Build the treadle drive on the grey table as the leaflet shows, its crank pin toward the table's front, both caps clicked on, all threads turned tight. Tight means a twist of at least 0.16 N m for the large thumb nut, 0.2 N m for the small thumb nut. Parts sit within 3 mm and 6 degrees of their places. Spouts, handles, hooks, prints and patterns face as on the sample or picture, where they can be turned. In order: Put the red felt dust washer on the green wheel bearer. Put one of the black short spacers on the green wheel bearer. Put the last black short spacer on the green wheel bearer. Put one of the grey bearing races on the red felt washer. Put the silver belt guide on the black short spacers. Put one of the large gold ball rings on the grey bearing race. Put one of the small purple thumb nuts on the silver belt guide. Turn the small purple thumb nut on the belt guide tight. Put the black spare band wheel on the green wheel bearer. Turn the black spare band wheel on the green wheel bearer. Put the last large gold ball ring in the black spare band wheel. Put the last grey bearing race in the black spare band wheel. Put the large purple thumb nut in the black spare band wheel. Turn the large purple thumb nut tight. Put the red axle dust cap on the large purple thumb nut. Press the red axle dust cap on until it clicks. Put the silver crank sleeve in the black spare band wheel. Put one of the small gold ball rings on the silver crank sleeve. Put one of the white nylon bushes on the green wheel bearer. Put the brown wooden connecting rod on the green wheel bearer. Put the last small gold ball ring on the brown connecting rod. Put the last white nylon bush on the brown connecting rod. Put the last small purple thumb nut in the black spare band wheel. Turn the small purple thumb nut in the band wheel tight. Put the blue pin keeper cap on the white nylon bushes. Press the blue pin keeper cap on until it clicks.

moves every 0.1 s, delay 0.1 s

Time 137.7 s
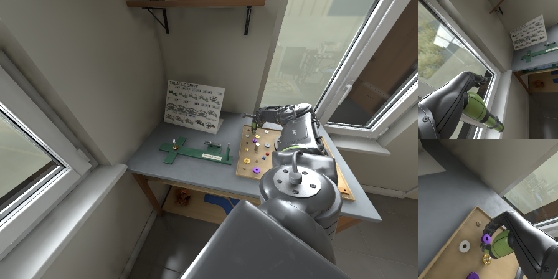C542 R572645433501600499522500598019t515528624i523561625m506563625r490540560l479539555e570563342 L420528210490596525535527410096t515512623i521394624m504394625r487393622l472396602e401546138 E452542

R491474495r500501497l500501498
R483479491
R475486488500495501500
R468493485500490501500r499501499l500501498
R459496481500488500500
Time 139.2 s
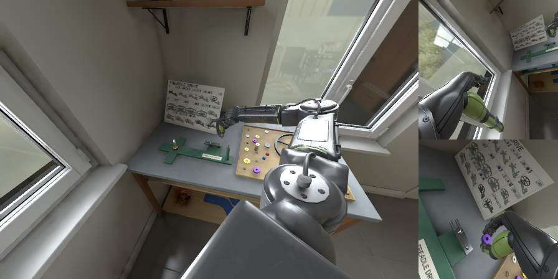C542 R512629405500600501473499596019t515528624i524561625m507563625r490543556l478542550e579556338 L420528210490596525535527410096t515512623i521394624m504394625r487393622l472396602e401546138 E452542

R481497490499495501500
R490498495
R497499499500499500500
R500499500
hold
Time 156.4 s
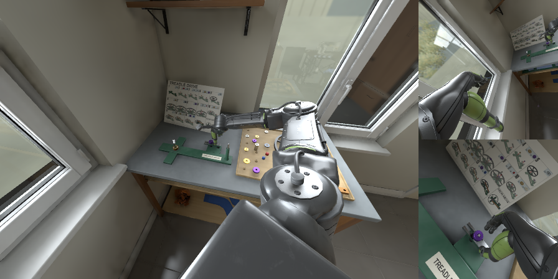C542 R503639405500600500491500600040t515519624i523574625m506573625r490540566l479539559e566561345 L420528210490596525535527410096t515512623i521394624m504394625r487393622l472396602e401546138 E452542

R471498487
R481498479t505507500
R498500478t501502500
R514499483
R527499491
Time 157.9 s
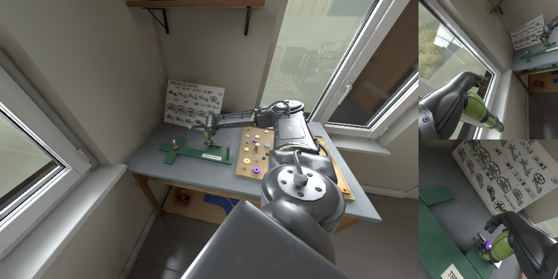C542 R494639401500600500491500600041t515518625i524574625m506574625r490540566l479539559e562562346 L420528210490596525535527410096t515512623i521394624m504394625r487393622l472396602e401546138 E452542

R514499483
R526499492
R533500500
R532501507m498492498
R523500513m499492498
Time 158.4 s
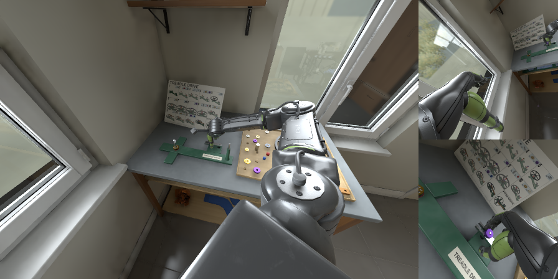C542 R502638396499600501491499600045t515520625i525579626m507580626r490540566l479539559e571560342 L420528210490596525535527410096t515512623i521394624m504394625r487393622l472396602e402546138 E452542

R504499519i498494500m500498500
R486499522i500498500m500501500
R473500513
R468499501i500501500m500501500
R471498487i500501500e484501507
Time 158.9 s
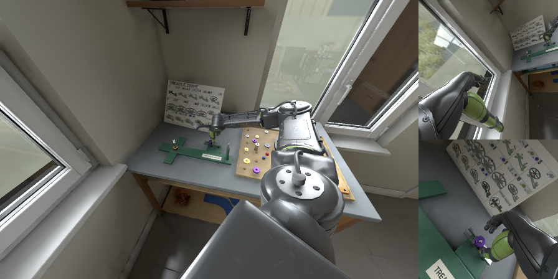C542 R500639405500600499491501600044t510515625i524573625m506574625r490540566l479539559e564562346 L420528210490596525535527410096t515512623i521394624m504394625r487393622l472396602e401546138 E452542

R480498479t506507499
R498500478t501502500
R514500483
R527499491
R533499499
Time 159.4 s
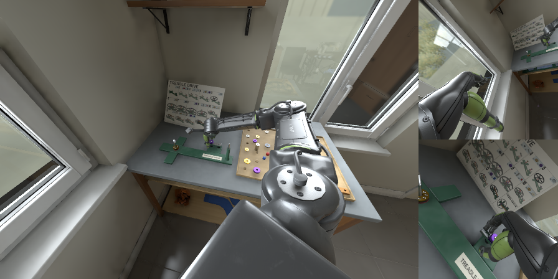C542 R496639396500600500491499600041t515520624i524574625m506576625r490540566l479539559e566561345 L420528210490596525535527410096t515512623i521394624m504394625r487393622l472396602e402546138 E452542

R532501507m498492499
R523501513i498495500m499492499
R504499519i498493500m500498500
R486498522i500498500
R473499514m500501500
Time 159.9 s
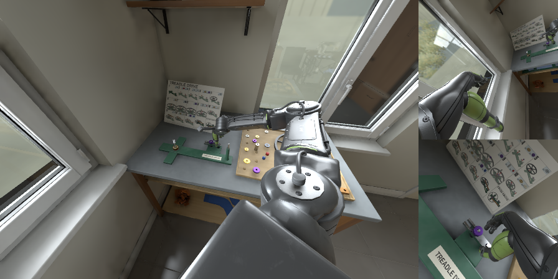C542 R506639403499600500491500600039t515519625i523574626m506573625r490540566l479539559e568561344 L420528210490596525535527410096t515512623i521394624m504394625r487393622l472396602e401546138 E452542

R468500501i500501500m500501500
R470499487i500501500
R478498478t508507500e491499504
R498499478t502503500
R514499483t500501500
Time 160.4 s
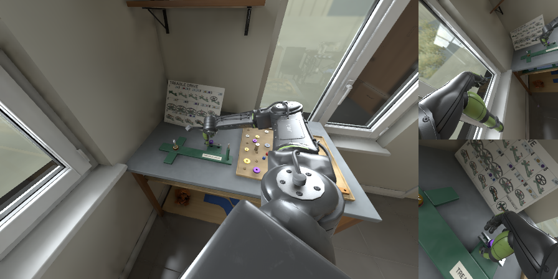C542 R493639398500600500491500600040t515519625i524574626m506574625r490540566l479539559e563561346 L420528210490596525535527410096t515512623i521394624m504394625r487393622l472396602e402546138 E452542

R527500491
R533500499t500499500
R535501508
R525501514m499491498
R506500519i498493499m500497499
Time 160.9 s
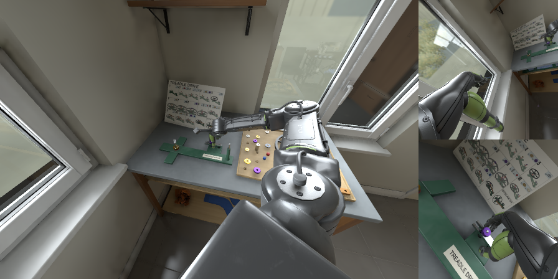C542 R507639398500600500491500600042t515519625i524577626m506575625r490540566l479539559e573559341 L420528210490596525535527410096t515512623i521394624m504394625r487393622l472396602e402546138 E452542

R486499521i500498500m500499500
R473499514m500501501
R469499504i500501500
R477499499t503503500m500501500
Rt508508500
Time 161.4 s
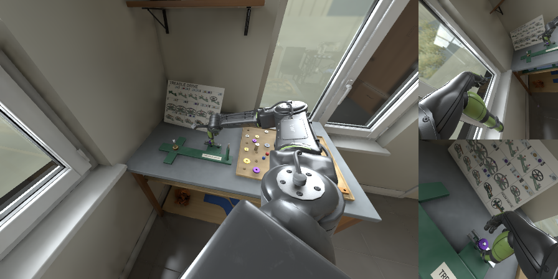C542 R497639405500600500491500600046t511513625i524574625m506574626r490540566l479539559e562562346 L420528210490596525535527410096t515512623i521394624m504394625r487393622l472396602e401546138 E452542

Rt504507499
Rt501502500
Rt499500500
hold
R501499499t498499500
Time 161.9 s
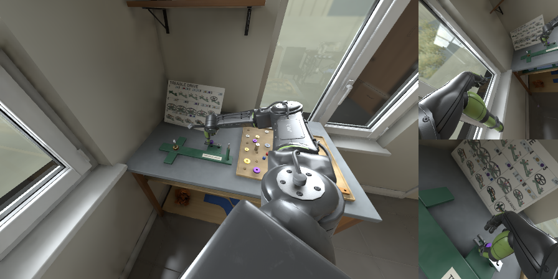C542 R496639405500600500492500600040t516520624i524574625m506575625r490540566l479539559e562562346 L420528210490596525535527410096t515512623i521394624m504394625r487393622l472396602e401546138 E452542

Rt498499500
R501500499
Rt498499500
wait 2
R505499491
R508499484
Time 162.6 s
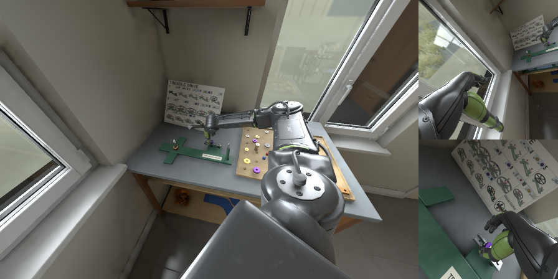C542 R497639403500600500492500600041t515519625i524574625m506575625r490540566l479539559e564562346 L420528210490596525535527410096t515512623i521394624m504394625r487393622l472396602e401546138 E452542

R507498488500498500500
R503498495500495500500t501500500
R502499499500491500500
R503500500500489500500
R503499500500489500500
